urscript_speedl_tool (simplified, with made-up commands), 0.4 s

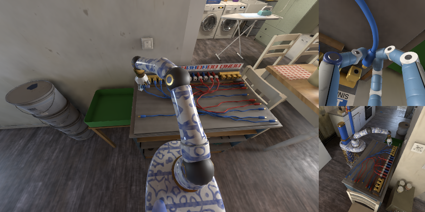R -129 591 634, -2 97 22, -100 1 -9, 12, tips 0 -17 145, 13 7 142, 4 10 139. Base. Head -4 53. Camera 651, 0 80 60, 100 0 0

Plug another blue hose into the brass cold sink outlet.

speedl(in_tool([-0.007, 0.001, 0.005, 0.01, 0.00, 0.01]), a=5)
rq_move(179)
set_thumb([0.000, 0.000, 0.000])
set_index([0.000, 0.002, 0.002])
set_middle([0.000, 0.000, 0.000])
set_base([0.000, 0.000, 0.000])
set_head([0.00, 0.00])
